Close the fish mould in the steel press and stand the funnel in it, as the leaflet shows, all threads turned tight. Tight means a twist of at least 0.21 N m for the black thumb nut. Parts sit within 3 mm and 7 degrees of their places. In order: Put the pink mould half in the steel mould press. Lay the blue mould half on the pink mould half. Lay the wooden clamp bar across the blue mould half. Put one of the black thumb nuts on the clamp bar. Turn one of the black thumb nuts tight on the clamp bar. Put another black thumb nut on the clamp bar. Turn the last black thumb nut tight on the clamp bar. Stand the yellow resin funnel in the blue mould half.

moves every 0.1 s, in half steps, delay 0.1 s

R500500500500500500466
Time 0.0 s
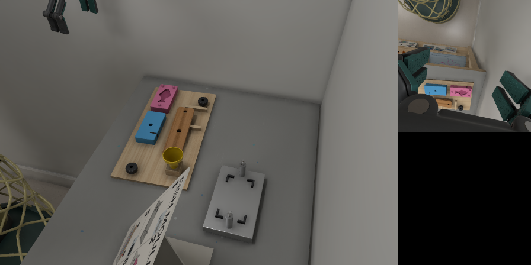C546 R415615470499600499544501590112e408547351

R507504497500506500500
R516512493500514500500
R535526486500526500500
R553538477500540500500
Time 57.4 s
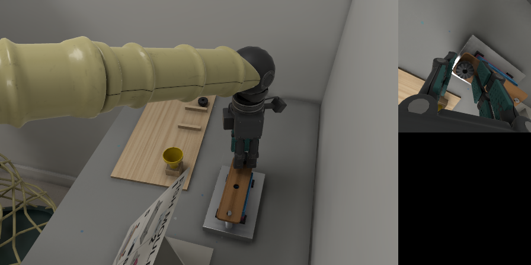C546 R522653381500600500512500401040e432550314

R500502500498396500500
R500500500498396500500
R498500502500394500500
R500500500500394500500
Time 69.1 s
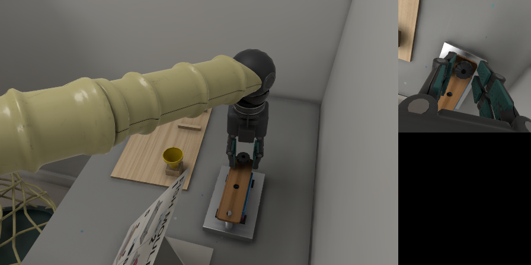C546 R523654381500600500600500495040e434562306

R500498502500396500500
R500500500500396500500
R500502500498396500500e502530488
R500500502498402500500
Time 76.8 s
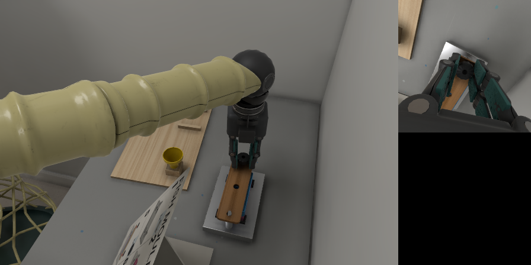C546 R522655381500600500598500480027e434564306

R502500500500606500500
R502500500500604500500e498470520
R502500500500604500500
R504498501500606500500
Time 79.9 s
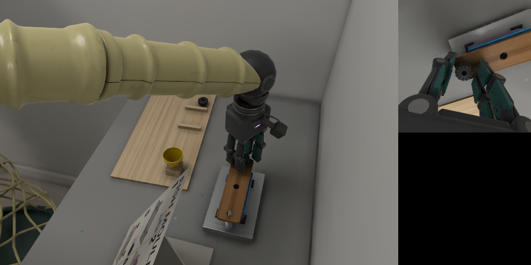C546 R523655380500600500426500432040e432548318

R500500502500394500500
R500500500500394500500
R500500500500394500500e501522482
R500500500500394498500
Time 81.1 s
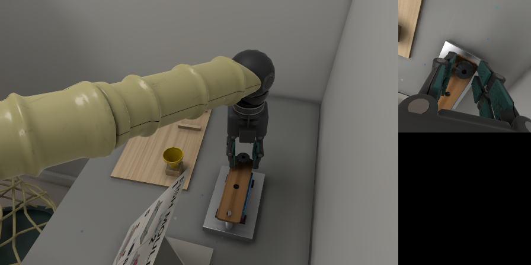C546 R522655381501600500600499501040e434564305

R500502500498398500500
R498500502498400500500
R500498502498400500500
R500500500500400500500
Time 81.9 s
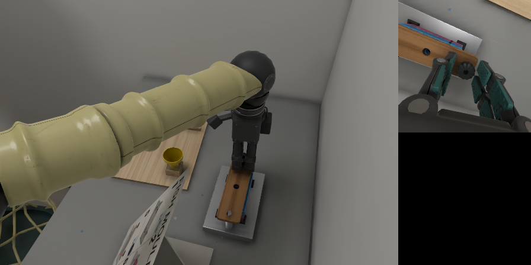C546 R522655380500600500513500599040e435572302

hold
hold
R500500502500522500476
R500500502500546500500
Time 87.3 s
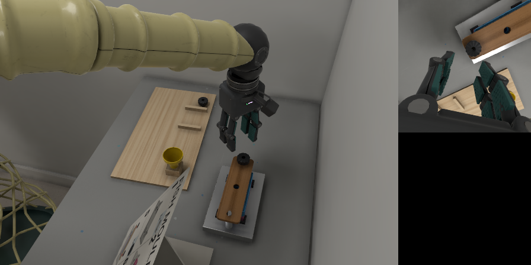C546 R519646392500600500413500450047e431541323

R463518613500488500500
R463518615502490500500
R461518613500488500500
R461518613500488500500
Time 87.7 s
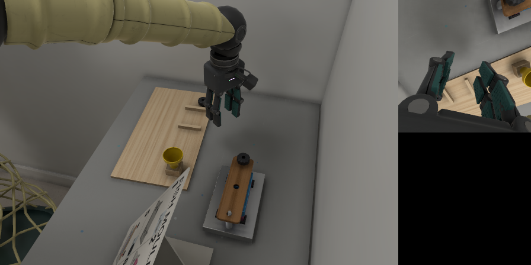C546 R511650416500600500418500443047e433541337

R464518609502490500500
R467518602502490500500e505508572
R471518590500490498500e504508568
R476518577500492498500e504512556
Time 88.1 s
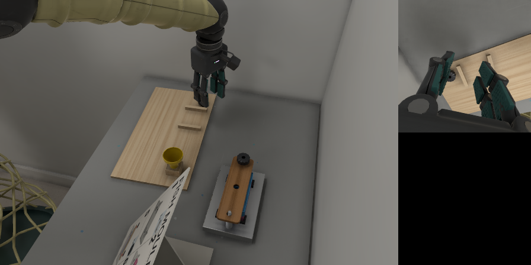C546 R503654439500600500423500436047e435543353

R479520557500494500500
R485524540502496500500
R492522523
R496516511
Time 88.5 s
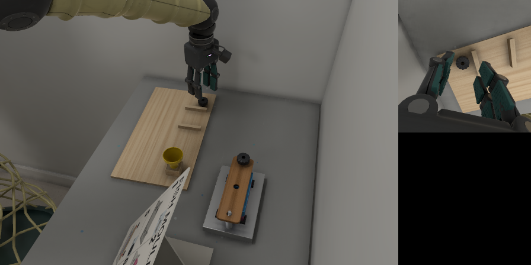C546 R500659450500600500425500433047e436546363

hold
R500502500
hold
hold
R500510500
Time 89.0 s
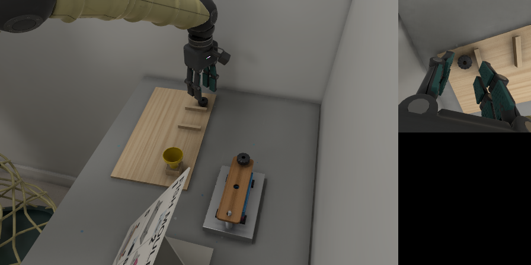C546 R499660451500600500425500433047e437547364

R502520498
R502530498
R500532500
R500524502
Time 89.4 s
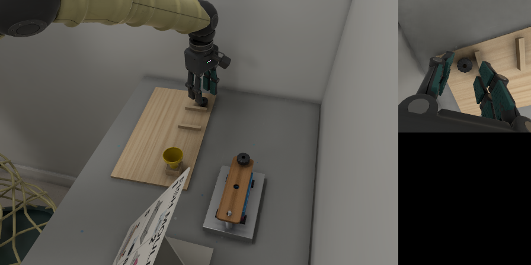C546 R500664451500600500425500433047e438549365

R500514500
R500508500
hold
hold
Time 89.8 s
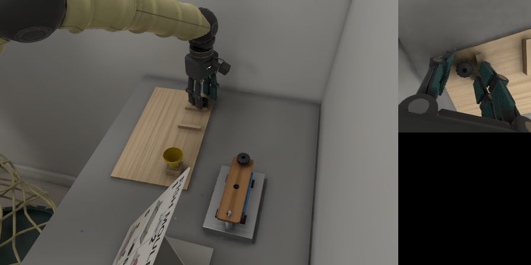C546 R500668451500600500425500433047e438552365

hold
R498498500498500500469
hold
hold
hold
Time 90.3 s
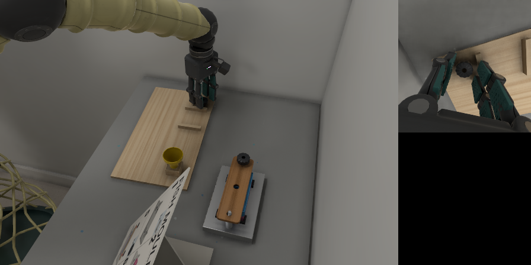C546 R500668451500600500425500433030e438551366

hold
hold
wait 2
R500484500
R500468498500498500500
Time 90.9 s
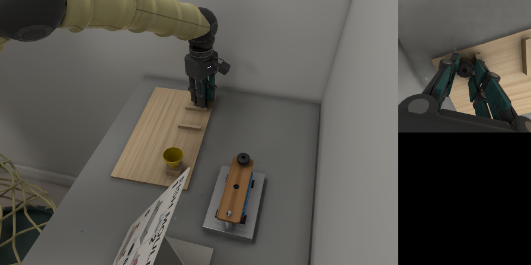C546 R500668451500600499425500433027e438551366

R502454490500490500500
R502448476500480500500
R505454452500462500500
R506466434500446502500
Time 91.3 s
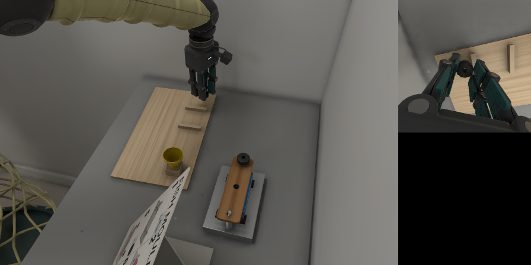C546 R500658447501600500434500425027e437547362

R510474423500438502500
R511480419500434500500
R509480416498430500500
R510482414498430500500
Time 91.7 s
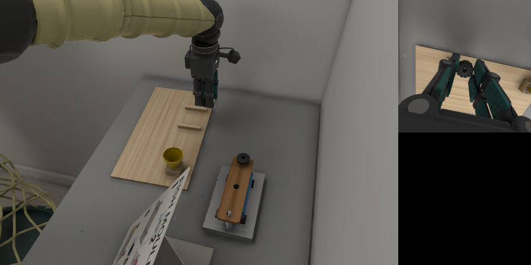C546 R502653430501600500476500403027e437546344

R509482416500432500500
R509484416500432502500
R509482416498430502500
R509484416498430500500
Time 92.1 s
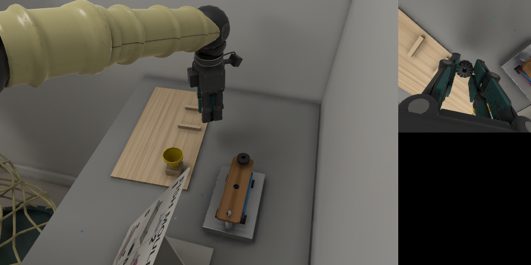C546 R504649412500600500528500404027e435548325

R511482417498430500500
R510482414498430500500
R509484416500430500500
R509484416500432500500
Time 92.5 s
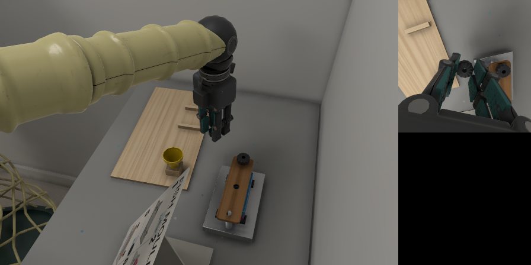C546 R506645393501600500573500431027e431551308

R509482416498432500500
R509482416498430500500
R509482418498430500500
R509482416498430500500
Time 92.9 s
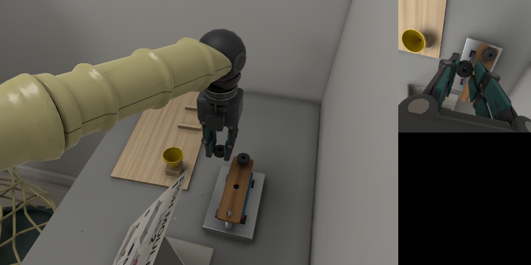C546 R508641375501600501597499477027e425555294

R511482417498432500500
R510484421498434502500
R508488432498442502500
R507494440498450500500
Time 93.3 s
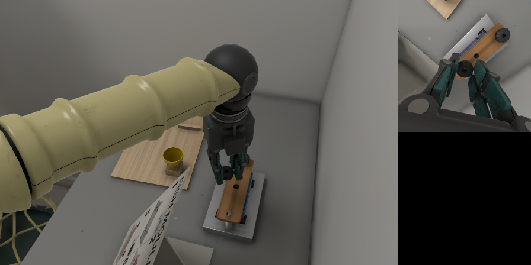C546 R511638357500600501596500527027e420559282

R505500452498458500500
R503506464500468500500
R502512478500480500500
R500514488500490500500
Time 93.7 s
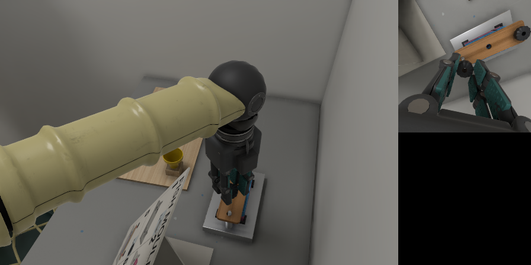C546 R512638347500600501585499553027e417561276

hold
hold
R500498502
hold
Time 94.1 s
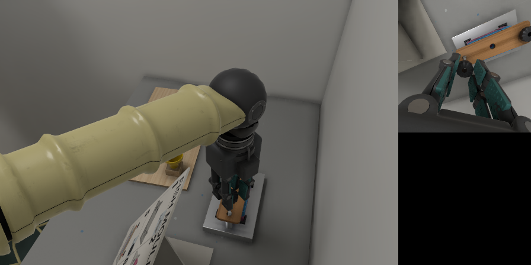C546 R512640346500600501583500555027e416563275

R500502502
R500512502
R500526502
R502540500500498500500
R502548500
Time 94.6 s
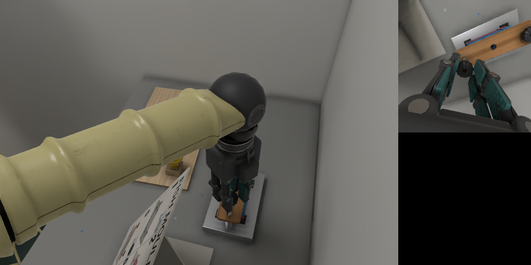C546 R512643346500600501583500555027e417564275

R500540500
R498526502
R498514502
R498510502
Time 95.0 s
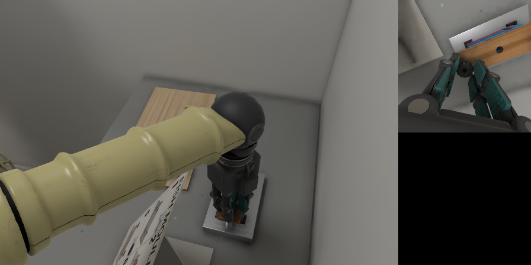C546 R512651346500600501583500556027e418567276

hold
R500506500
hold
hold
R500506500500524500500
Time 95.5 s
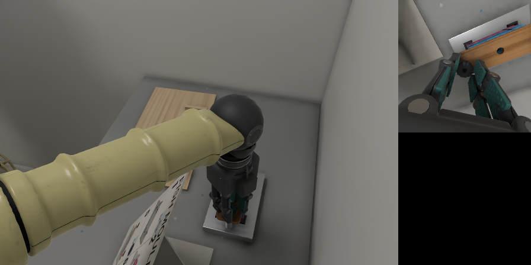C546 R512652346500600501583500556027e418567276

R500506500500550500500
R500506500500576500500e500476510
R500506500500594500500
R500506500500604500500
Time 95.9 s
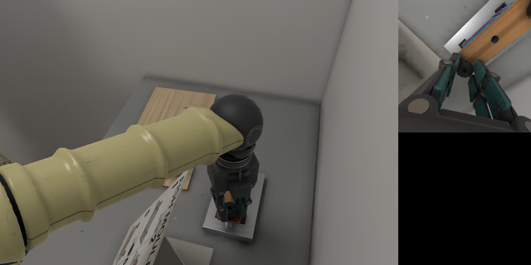C546 R512652346500600501599500516027e418565277

R500506500502606500500
R500506500502606500500
R502506500500606500500
R502506500500606500500
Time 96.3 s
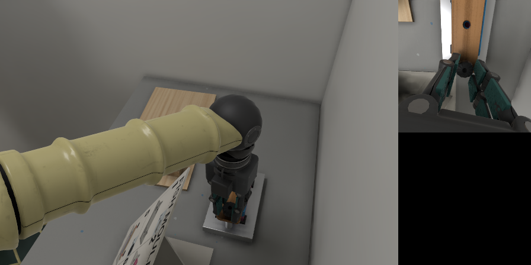C546 R512652346501600501581500442027e418560279

R502504500500606500500
R502504500500608500500
R502502500502608500500
R502502500502606500500
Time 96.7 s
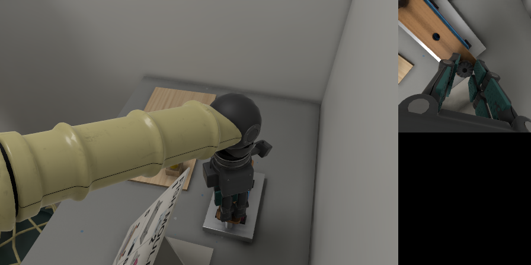C546 R512652346501600500515500401027e418555282

R502502500500606500500
R502500500500606500500
R502500500500606500500
R502500500500608500500e501464529
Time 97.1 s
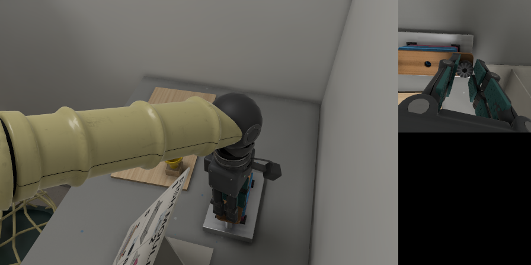C546 R512652346500600499440500420027e418549286

R502498500500610500500
R500498500500602500500
R500496500500584498500
R500496498500558500500
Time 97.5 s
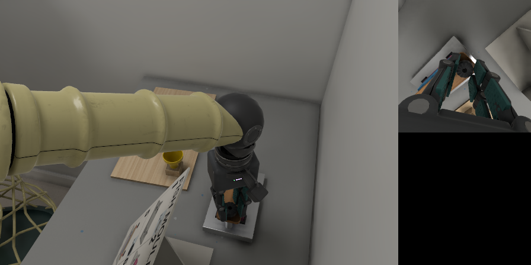C546 R512652346499600500401499484027e418543292

R500496498500528500500
hold
hold
R500498500500500500500
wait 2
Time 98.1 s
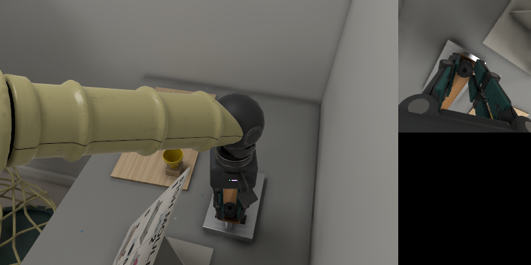C546 R512652346499600500400499504027e418540294

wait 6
R500498500498478500513
R500496500498452500500
R500498498498426498500
R500500500500408498500
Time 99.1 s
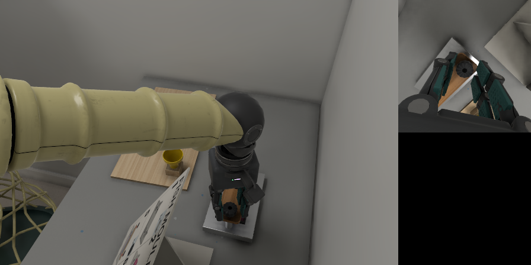C546 R512652346500600499402499480040e418542293

R500502500500398500500
R500502502500396500500
R500502502498396500500
R498500502498396500500
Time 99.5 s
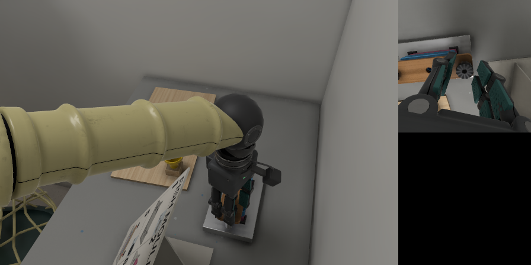C546 R512652346500600500443500418040e418548287

R498500500500398500500
R500502500500398500500
R500502500500396500500
R500502500498396500500
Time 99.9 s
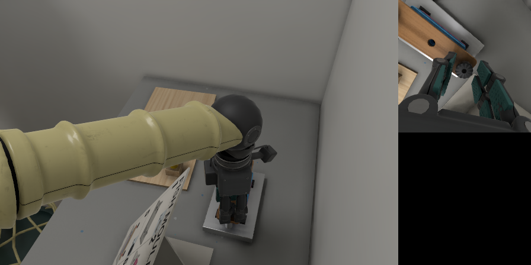C546 R512653346501600500518500402040e418554283

R500502502498398500500
R500500502500398502500
R500500500500396502500
R500502500498396500500
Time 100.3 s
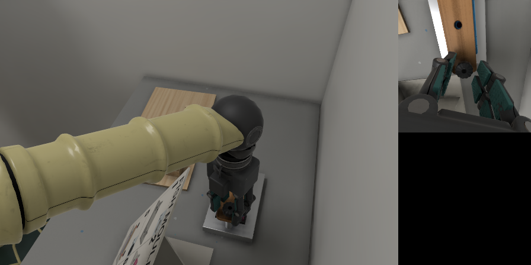C546 R512653346500600500582500443040e418559280

R500500502498398500500
R498502502500396500500
R500502502500396500500
R500502500500400500500
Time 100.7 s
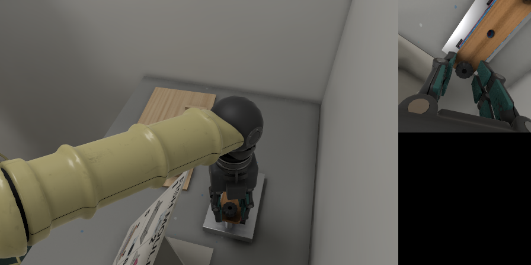C546 R512653346500600500598500517040e418563278

R500500500498416500500
R498500502498442500476
R499498504500488500500
R500500502500534500500
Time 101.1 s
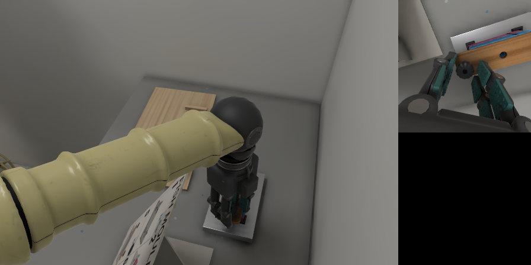C546 R512654346500600500576500565032e418566277

R500500500500570500500
R500500500500594500500
R500500500500602500500
R500500500500604500500
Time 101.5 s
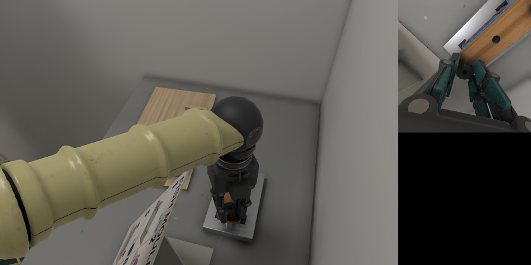C546 R512654346500600500599500514027e419564278

R500500500500604500500
R500500500500604498500
R500500500500604498500
R500500500502604500500
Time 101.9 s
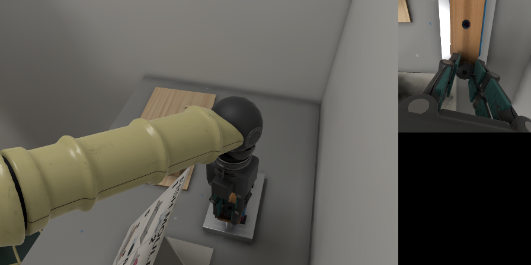C546 R512654346500600500580500440027e419560280

R500500500500602500500
R500500500500602500500
R500500500500604500500
R500500500500604500500
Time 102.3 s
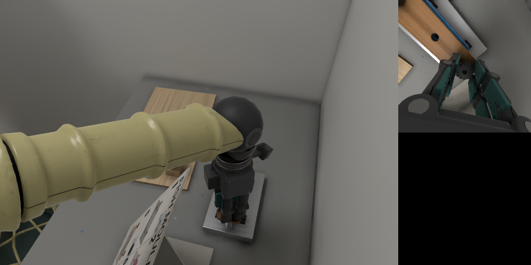C546 R512654346500600500515500401027e419555282

R500500500500604500500
R500500500500604500500
R500502500502602500500
R500502500502602500500
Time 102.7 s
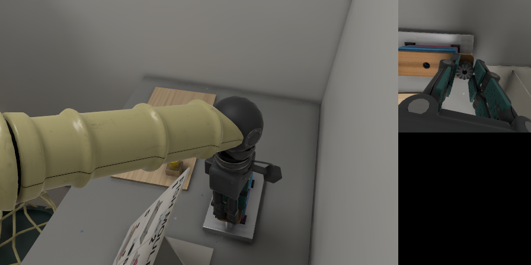C546 R512654346499600500441500420027e419550286

R500502500500604500500
R500502500500600500500
R500502500500584500500
R500502500500562500500
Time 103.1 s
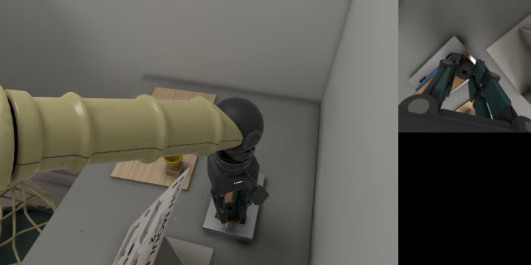C546 R512654346499600501402500482027e419544291

R500502500500534500500
R500502500498512500500
hold
hold
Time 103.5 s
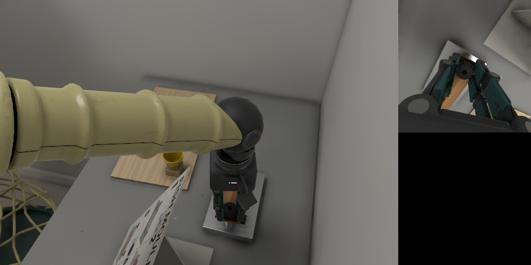C546 R512654346500600500400500504027e419541294

R500500500500478500513
R500500500500452500500
R500500500498426500500
R500500500498406500500
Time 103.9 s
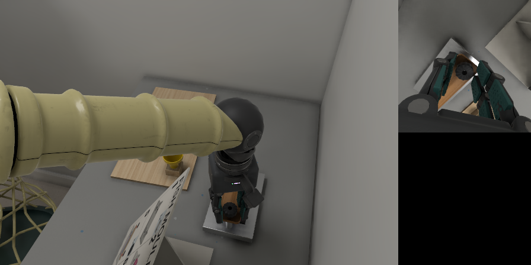C546 R512654346499600500402500480040e419543292

R500500502500396500500
R500498500500396500500
R500498500500398500500
R500500502500398500500
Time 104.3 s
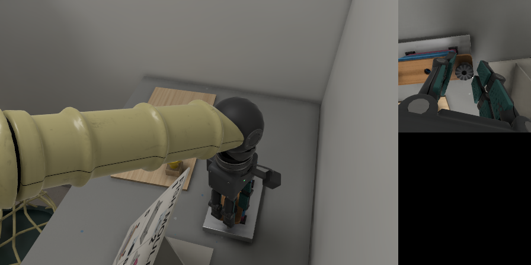C546 R512654346499600500443500418040e419549287

R500500500500396500500
R500500500500396500500
R500498500500398498500
R498500500500398500500
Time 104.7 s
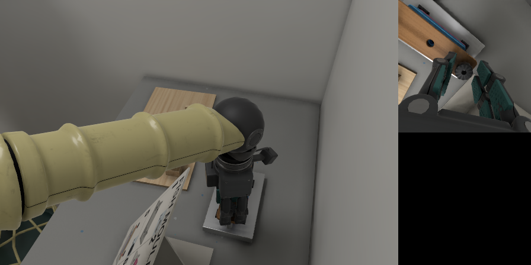C546 R512654346500600500518500402040e419555283

R498500502498396500500
R502498502498396500500
R500498502500398500500
R500500500500398500500
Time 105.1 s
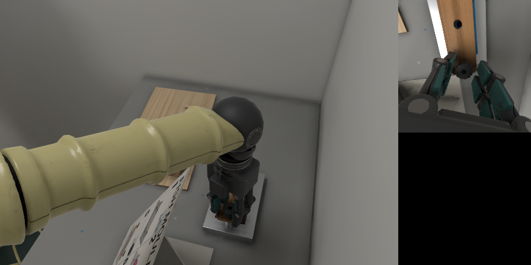C546 R512654346500600500582500443040e419559280

R498500500500396500500
R500500500498396500500
R500498502498396500500
R500498502500400500500
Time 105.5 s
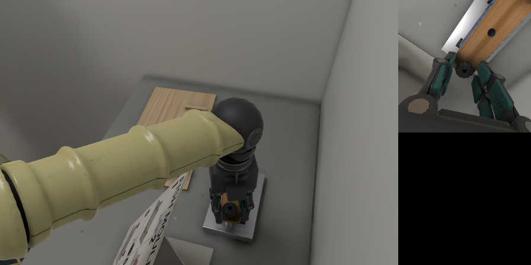C546 R512654346500600500598500517040e418564278

R500500500500416500500
R500500500500442500476
R500498502500488500500
R498498502500534500500
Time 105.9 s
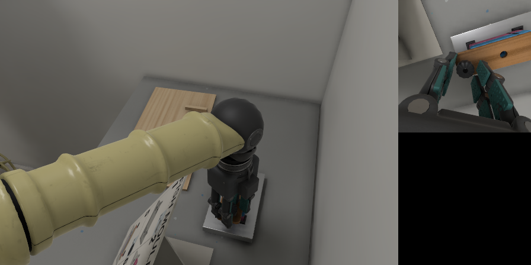C546 R512654346500600500576500565030e418566276

R498500502500572500500
R498500502500594500500
R500500502500602500500
R500500502502604500500
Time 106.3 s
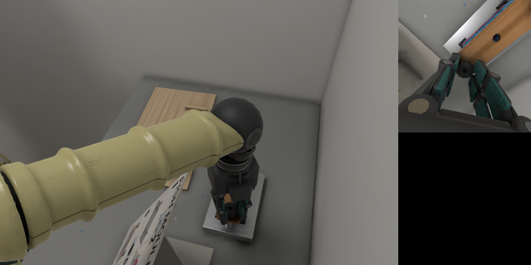C546 R512654346500600500599500514028e418564277

R502500502502604500500
R502500502500604500500
R502500500500604500500
R504500501500604498500e499486506
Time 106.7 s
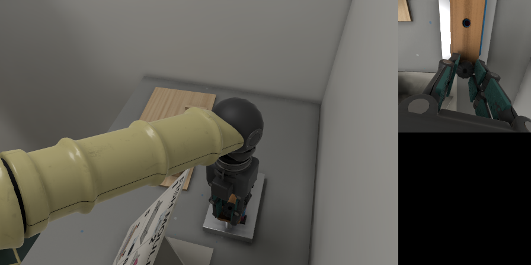C546 R512654346499600500580501440027e419560280

R504500501500604498500
R504500499500604498500
R502500498500604500500
R502500498500602500500
